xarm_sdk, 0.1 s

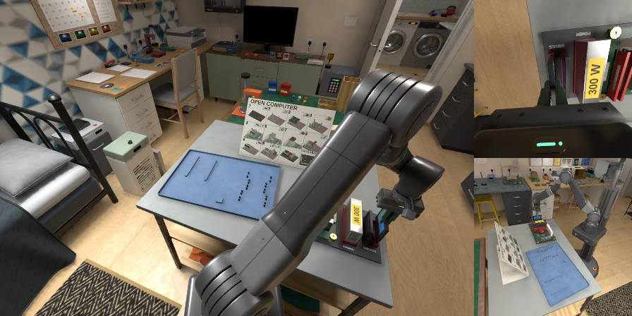R 316 -521 106, 1 0 -100, 41 91 0, 9. Base. Camera -85 -5 744, 76 -2 -65, -3 -100 0
arm.set_servo_cartesian([316.3, -520.5, 105.5, 179.8, 0.3, 155.9])
arm.set_gripper_position(66)
base.move(0.0, 0.0, 0.0)

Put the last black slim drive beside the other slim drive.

arm.set_servo_cartesian([315.8, -520.3, 98.3, 179.8, 0.2, 155.4])
arm.set_gripper_position(0)
base.move(0.0, -0.1, 0.0)
